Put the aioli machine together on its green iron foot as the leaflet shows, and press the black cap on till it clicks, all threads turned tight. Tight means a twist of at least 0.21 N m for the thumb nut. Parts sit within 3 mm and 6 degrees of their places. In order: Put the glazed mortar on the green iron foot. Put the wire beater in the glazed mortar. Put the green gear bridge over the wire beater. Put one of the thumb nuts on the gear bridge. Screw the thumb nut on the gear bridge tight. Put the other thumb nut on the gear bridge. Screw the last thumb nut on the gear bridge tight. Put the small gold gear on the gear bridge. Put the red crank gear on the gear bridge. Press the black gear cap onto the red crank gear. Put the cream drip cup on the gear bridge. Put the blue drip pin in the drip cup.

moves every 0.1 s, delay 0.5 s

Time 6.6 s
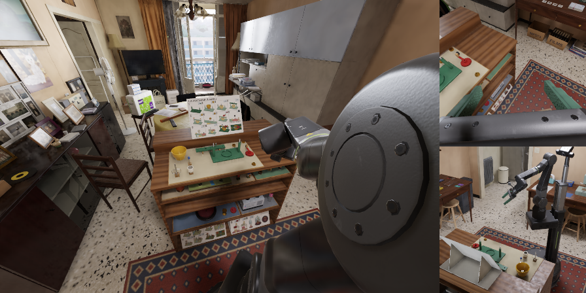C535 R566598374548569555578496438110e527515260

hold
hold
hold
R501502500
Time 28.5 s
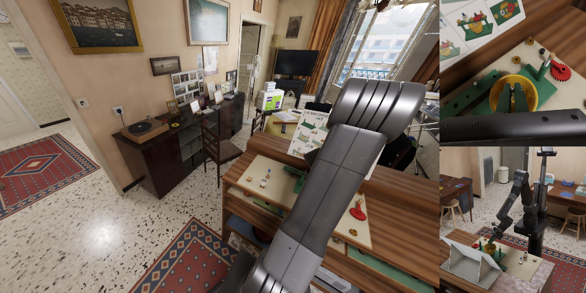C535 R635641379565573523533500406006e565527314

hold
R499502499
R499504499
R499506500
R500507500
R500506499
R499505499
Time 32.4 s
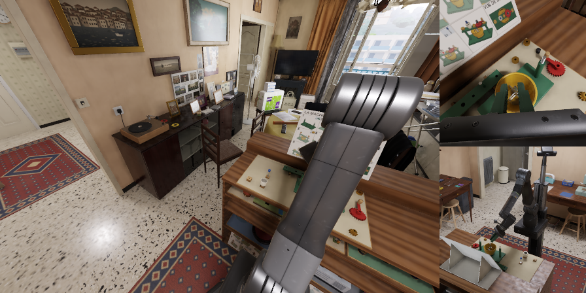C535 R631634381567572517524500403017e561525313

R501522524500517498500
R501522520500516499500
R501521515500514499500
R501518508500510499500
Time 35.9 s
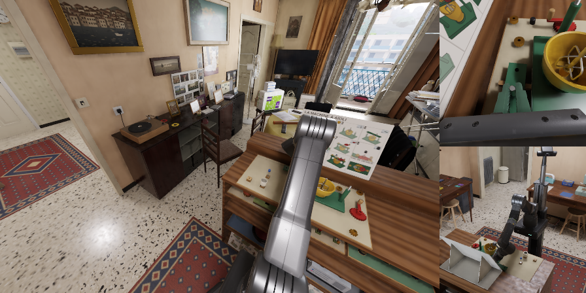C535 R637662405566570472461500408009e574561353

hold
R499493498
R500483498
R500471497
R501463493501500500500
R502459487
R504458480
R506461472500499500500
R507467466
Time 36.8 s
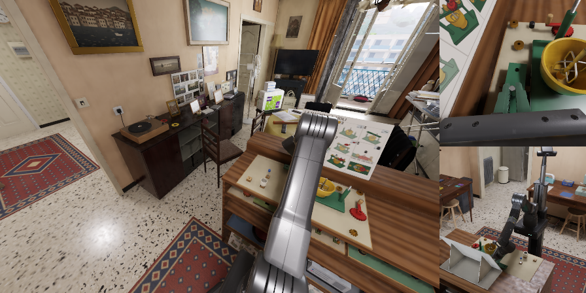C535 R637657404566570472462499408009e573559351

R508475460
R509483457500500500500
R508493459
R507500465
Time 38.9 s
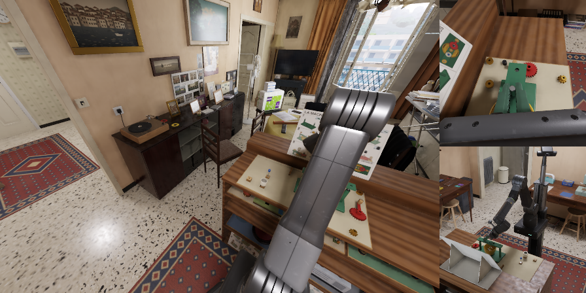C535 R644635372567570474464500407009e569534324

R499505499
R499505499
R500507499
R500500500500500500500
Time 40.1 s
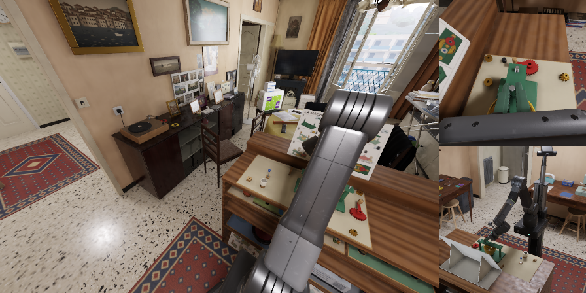C535 R644638372567570475464500407009e570535326

R499496499
hold
hold
hold
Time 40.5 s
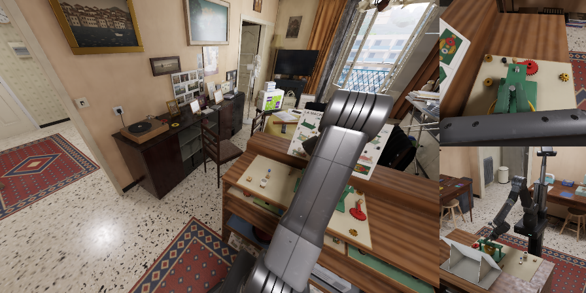C535 R644638372567570475464500407009e570535325

R500502500
R500504500500500499500
R499506499
R498506499
R499505499500499500500
R499504500
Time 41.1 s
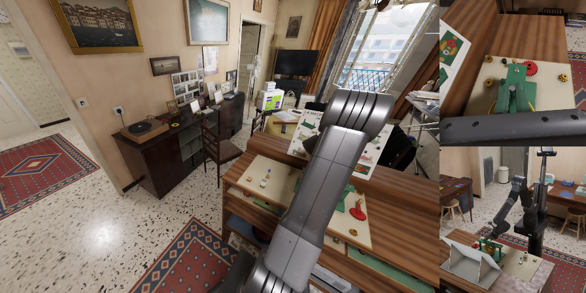C535 R644637372567570475464500407009e570534325

R499503499
R499502499500500500500
hold
hold
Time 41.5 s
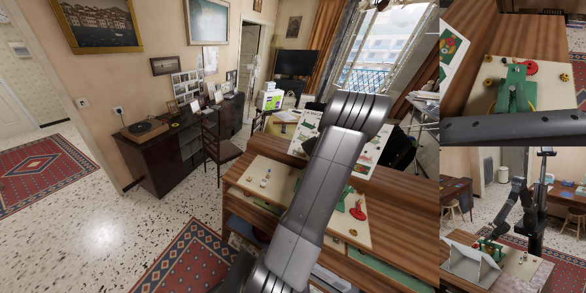C535 R644639372567569474464500407009e570535326

R499502499500500501511
hold
hold
hold
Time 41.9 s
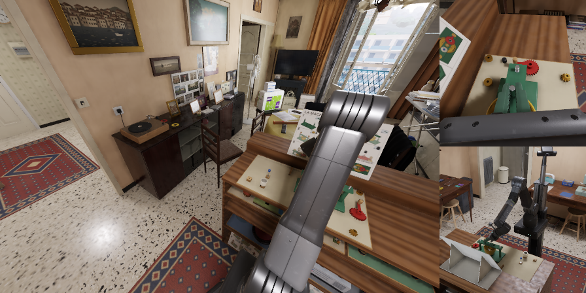C535 R644640372568569474465500406009e571536327

hold
hold
hold
hold
R496491501
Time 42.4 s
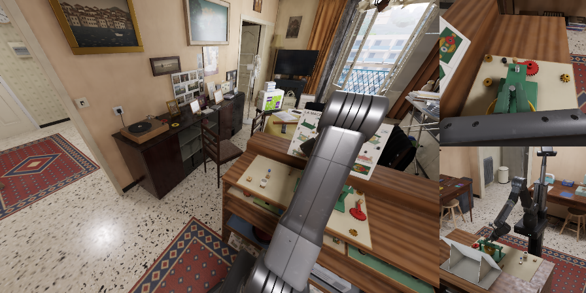C535 R644640372568568474465500406009e571536327

R493482502
R492478503499497499500
R493479503498492498500
R497484502496488496500
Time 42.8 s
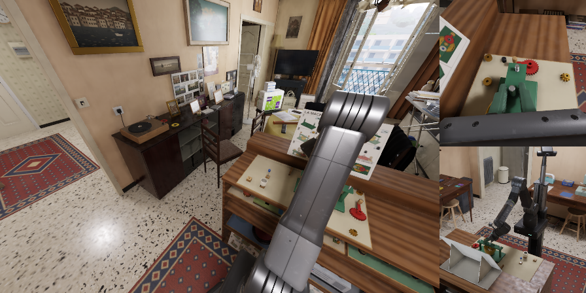C535 R644640372568569474465500406020e571536327

R500488502495485495500
R503491503494484495500
R505491502494483495500
R506492502493483495500
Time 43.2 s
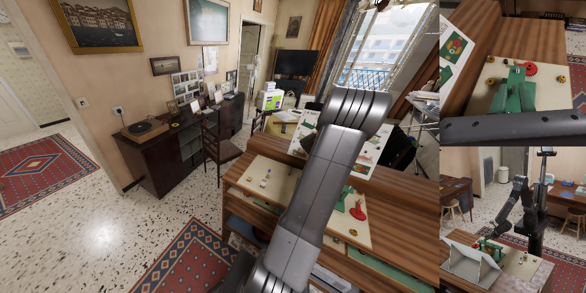C535 R641633373569568476468499405020e568533324

R508493502493484495500
R509496502492485495500
R510497502492485495500
R509498502492484495500
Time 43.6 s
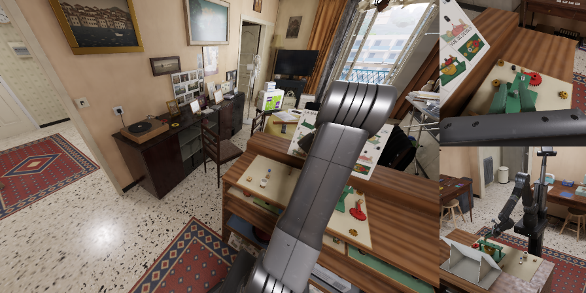C535 R642628375578562487489493401020e563530321

R509499502492484495500
R510501502491485496500
R510502502491485496526
R509502502491485495500
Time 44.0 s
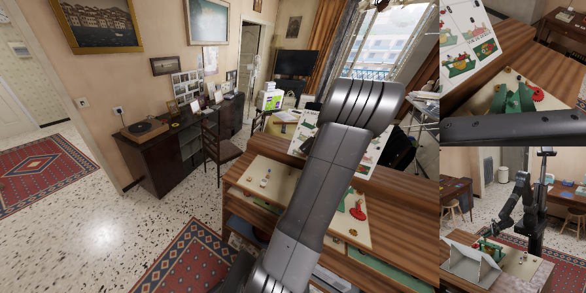C535 R646625376583555500512481403020e562528318

R508502501490485495500
R509503502490485496500
R509504502490485496500
R509504501490486496500
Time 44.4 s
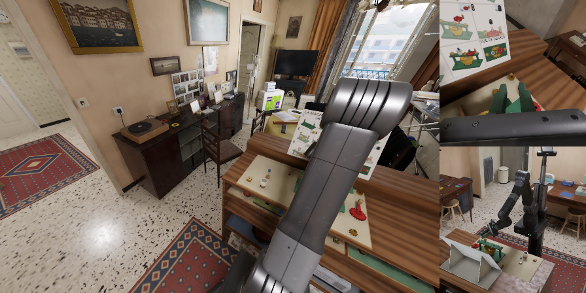C535 R650625377585551512532467411020e563527316

R508504501490486496500
R508504502491485495500
R508504501491485495500
R508505501490485496500
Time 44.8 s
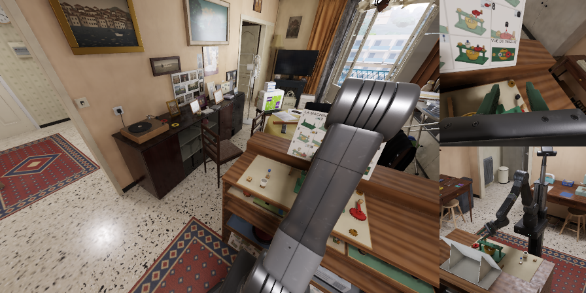C535 R655626378584548524548453427046e565527315

R508505502490485496500
R508506502492485497500
R508507502494484499500
R509508502498483503500
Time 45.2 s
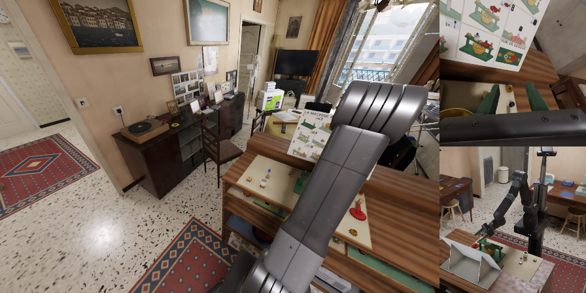C535 R658627379581547535559440446046e568528314

R509508503501484506500
R507508502500485505500
R506508501497485501500
R506508500494485498500
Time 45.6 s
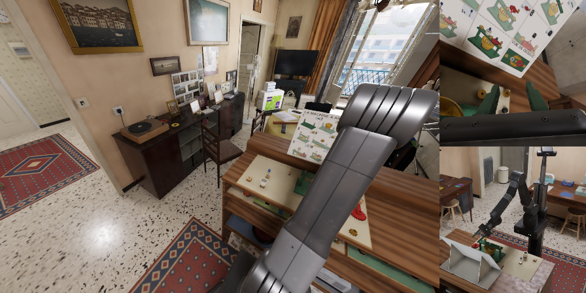C535 R662629380574549546566431469046e571529313

R506507500493484496500
R505507501492484494500
R506506500492485494500
R506507500492485494500
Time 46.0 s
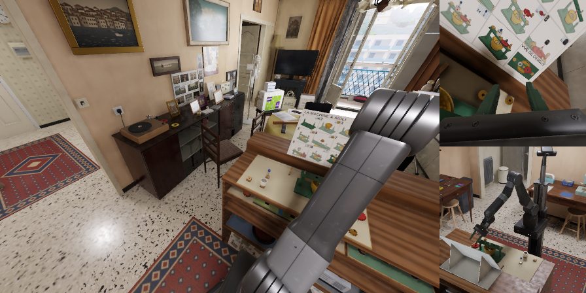C535 R666632382558554561575435487046e577531311

R506507500492485494500
R506506500492485493500
R505506500492485493500
R505507500492485494500
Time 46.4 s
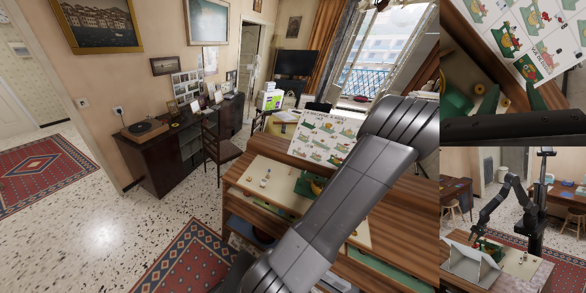C535 R669635382546558567570430512046e583534311

R505507500492485494500
R505507500491485494500
R505506500491485494500
R505507500492485494500
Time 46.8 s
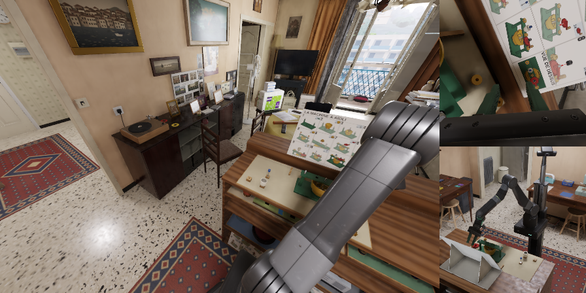C535 R672638382536563569558427536046e588538312

R505507499492485494500
R505507498491486495500
R505506499491486495500
R505507499492485494500
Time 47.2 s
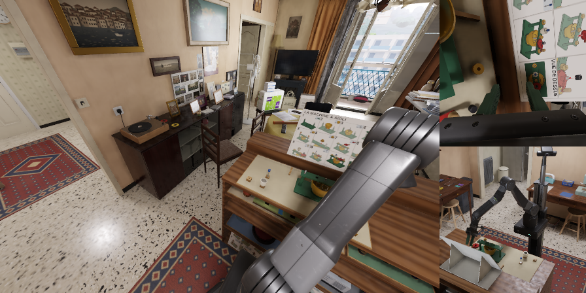C535 R675641383526569568541429557046e592541313

R505507499492485494500
R505508498491485495500
R504507499490485495500
R504507499491485495500
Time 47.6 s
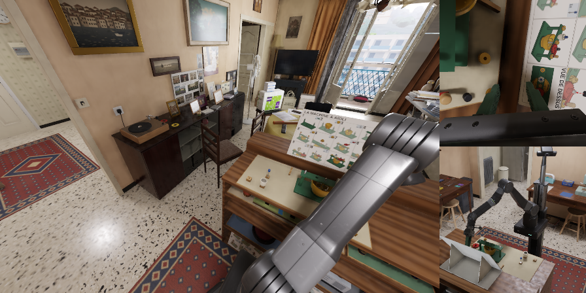C535 R678644382518576563522434572046e596545315

R504507499491485495500
R505508498490485496500
R505507498490485496500
R505508498490486496500
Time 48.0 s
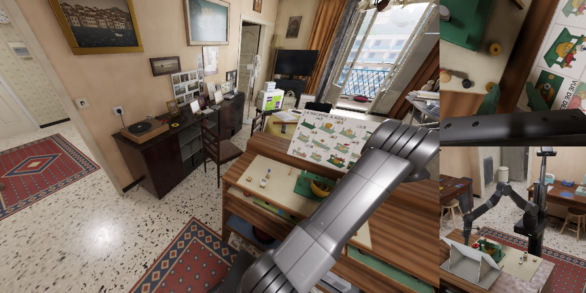C535 R680647382510582556499444583046e599550318

R504507498490486496500
R504508498490486496500
R504507498490486496500
R502505498493491498500
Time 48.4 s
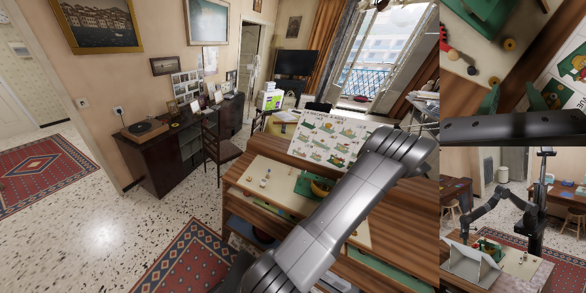C535 R683650381504589545476457587046e603556321

hold
hold
hold
R499500500
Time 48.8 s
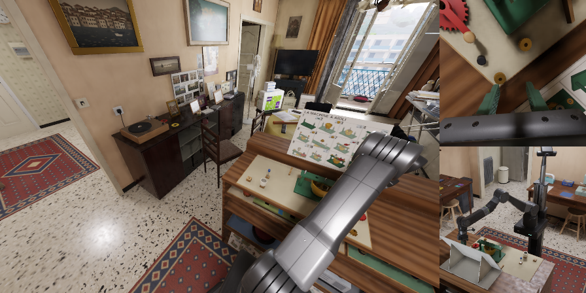C535 R685653380501595532456472585046e605562326

hold
R500502499498497499500
R502505498493491498500
R504507498490487497500
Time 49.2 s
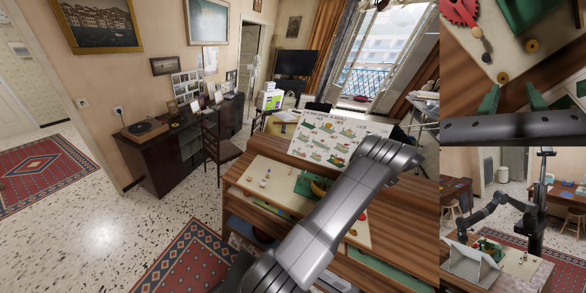C535 R686654380500596528451476584046e606565327

R504509498489486498500
R504508497489487498500
R502508497489489498500
R501506497491491498500
R500504498493493499500
R500503499496496500500
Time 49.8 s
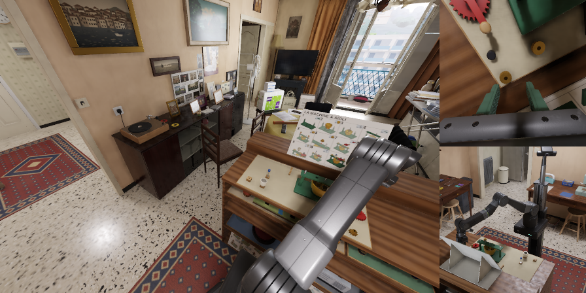C535 R687656379500598519441484579046e607569330

R499502499
hold
hold
hold
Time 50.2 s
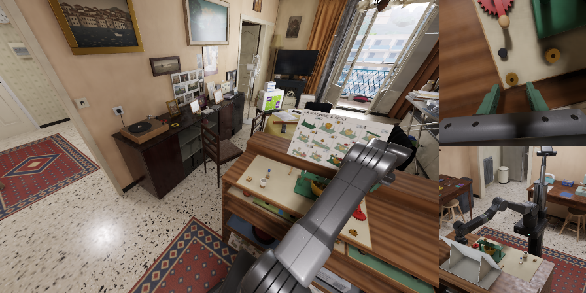C535 R689659378500600504428497570046e609577335

hold
R498500500
R498500501
hold
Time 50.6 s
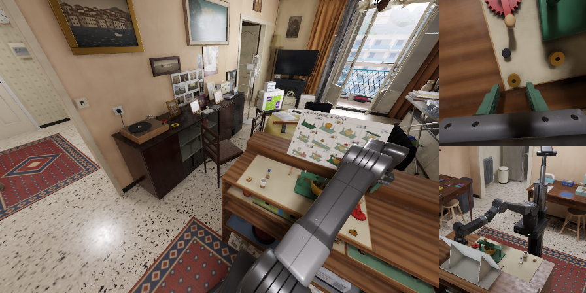C535 R689659378499600500426499567046e609579336

R498500500
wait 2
R498507500
R498514500
R498518500
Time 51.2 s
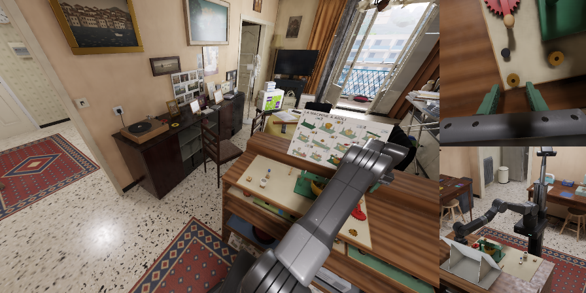C535 R689659378499600500426499567046e609580336

R499517500
R498515499
R498513499
R498507500
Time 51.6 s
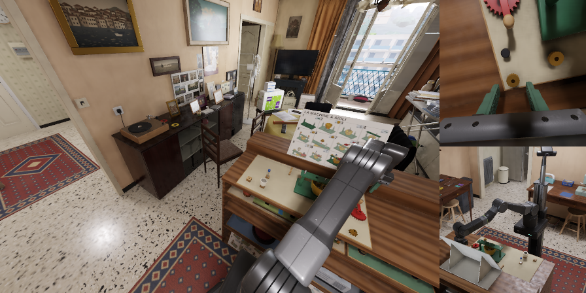C535 R689660378500600500426499567046e609580336

R499503500
R499500500500500499500
R499500499500500499472
hold
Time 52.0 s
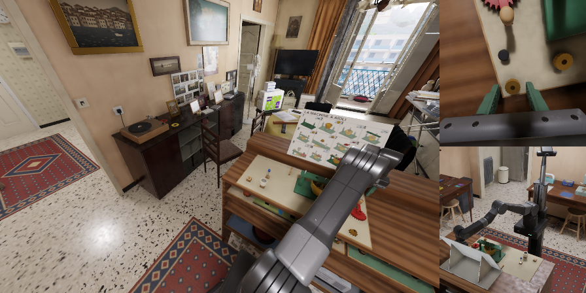C535 R688667378499600500426499567046e610582337

hold
hold
hold
hold
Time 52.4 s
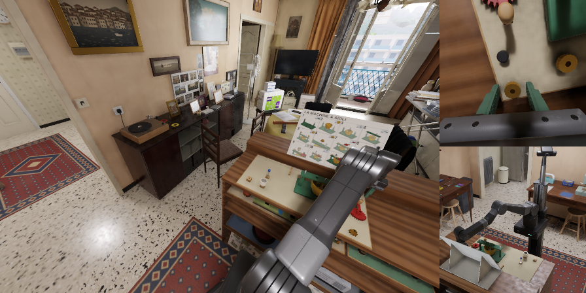C535 R688670378500600500426500567046e610583337

hold
hold
R496490500500497500500
R491480501500494500500
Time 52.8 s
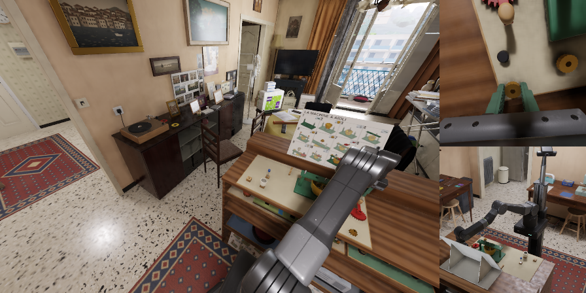C535 R688669378500600500426500567027e610583337

R480472504500491500500
R469469506499488500500
R459468507499485500500
R453471508500484500500
R451474509500484500500
R450475509500484501500
R450477510500483501500
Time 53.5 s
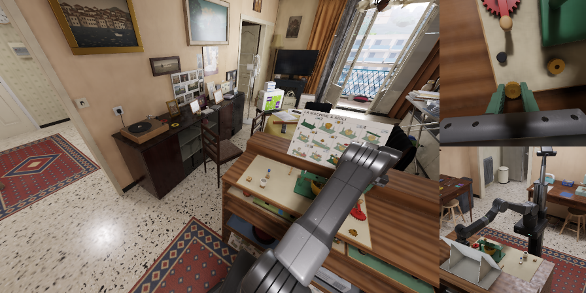C535 R684662379500600500421500561027e606576336

R449479509500483500500
R448481509500484500500
R448482510500484500500
R448484510500484501500
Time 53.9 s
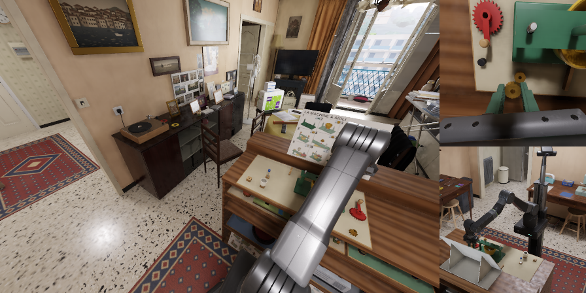C535 R666650383501600500409501541027e593558335

R448486510500484501500
R450490509500485500500
R455494507500487500500
R466499505500490501500
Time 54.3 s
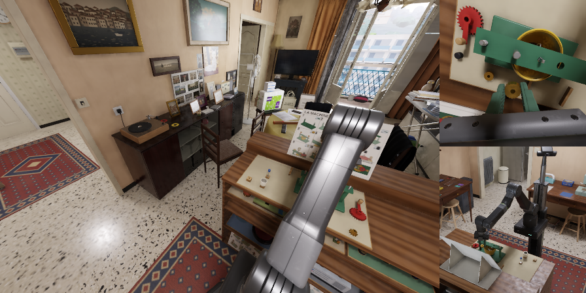C535 R645640387501600500402501517027e579545333

R478503504500493501500
R489503502
R496501500500499500500
hold
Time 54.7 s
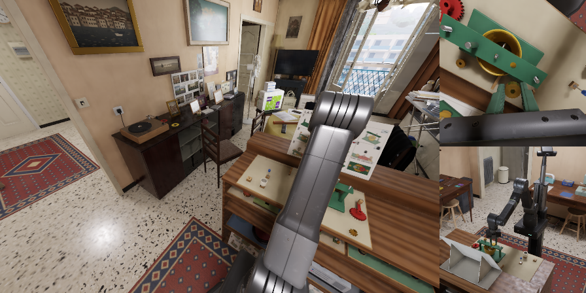C535 R623634392500600500400501494027e566536331

hold
hold
R500501498
R501501498
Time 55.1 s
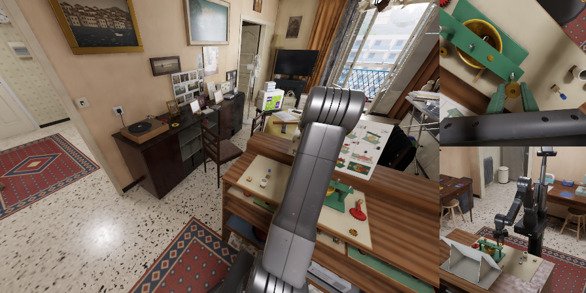C535 R613635394500600500401500483027e561534330

hold
hold
hold
R500501498
R500502496
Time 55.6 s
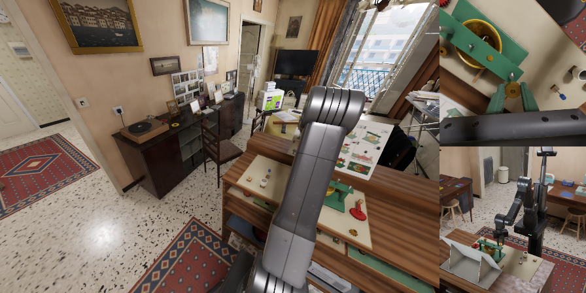C535 R613635394500600500401500483027e561534330

R500502494
R500502493
R500503494
R500504496
R500504497
R500505498
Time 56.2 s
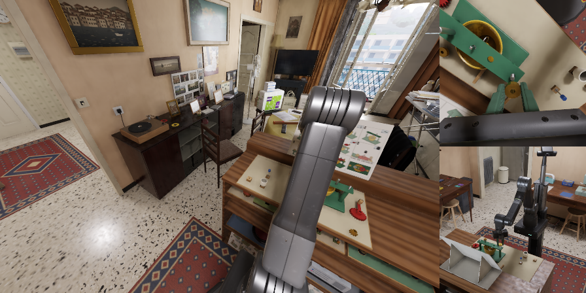C535 R613635394500600500401500483027e561534330

R500505498
R500505499
R499506499
R499506499
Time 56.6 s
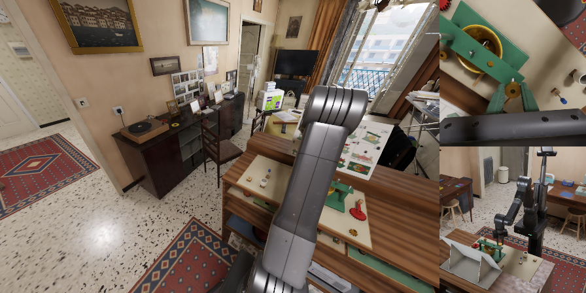C535 R613636392500600500401500483027e561534329

R499506499
R500505499
R500505499
R500505499
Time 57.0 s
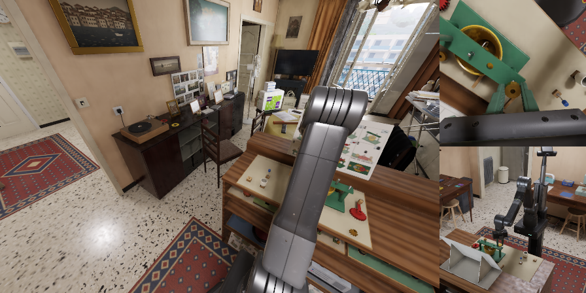C535 R613638391500600500401500483027e561534330

R499505499
hold
hold
R499503499500521500500
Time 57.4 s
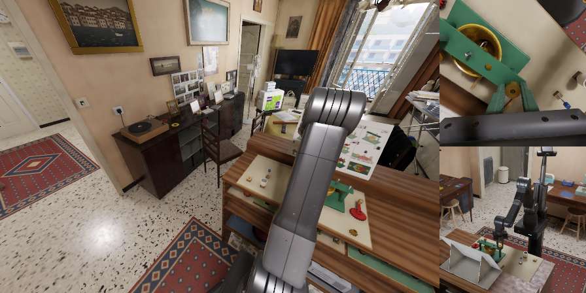C535 R613640391500600500401500483027e562535331

R499503499500543500500
R500503499500552500500
R500503499500553500500
R500503499500554500500
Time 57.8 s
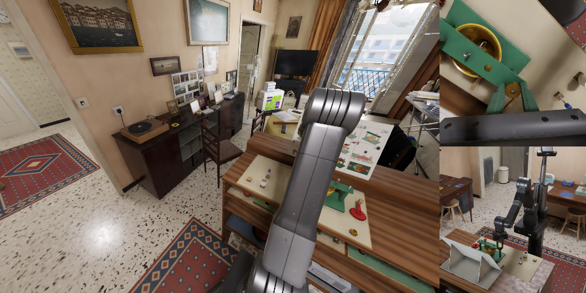C535 R613642391500600500401500483027e562535331

R500503499500554500500
R500503499500553500500
R500503499500553500500
R500503499500554500500
